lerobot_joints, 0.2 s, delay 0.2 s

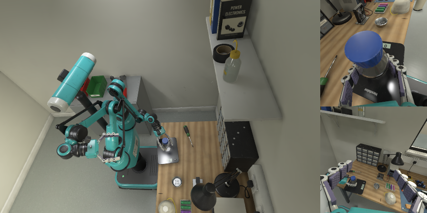R joints 102 -39 60 70 114 85, 234 -277 1422, 92 23 -31, 22 -97 -7, 116. L joints -16 15 162 36 56 127, 415 -63 921, 40 -63 -67, -84 -54 0, 66. Torso joints 115. Camera 602 -633 2245, -16 58 -80, 99 6 -16
{"right_j1.pos": 101.9, "right_j2.pos": -38.7, "right_j3.pos": 59.6, "right_j4.pos": 69.9, "right_j5.pos": 114.5, "right_j6.pos": 85.3, "right_grip.pos": 100, "left_j1.pos": -16.1, "left_j2.pos": 15.0, "left_j3.pos": 161.8, "left_j4.pos": 36.3, "left_j5.pos": 56.1, "left_j6.pos": 127.0, "left_grip.pos": 57, "t1.pos": 115.2}

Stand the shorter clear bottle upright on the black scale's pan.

{"right_j1.pos": 101.8, "right_j2.pos": -38.7, "right_j3.pos": 59.6, "right_j4.pos": 69.9, "right_j5.pos": 114.4, "right_j6.pos": 85.3, "right_grip.pos": 100, "left_j1.pos": -16.1, "left_j2.pos": 16.6, "left_j3.pos": 163.6, "left_j4.pos": 36.3, "left_j5.pos": 56.2, "left_j6.pos": 127.1, "left_grip.pos": 48, "t1.pos": 115.2}
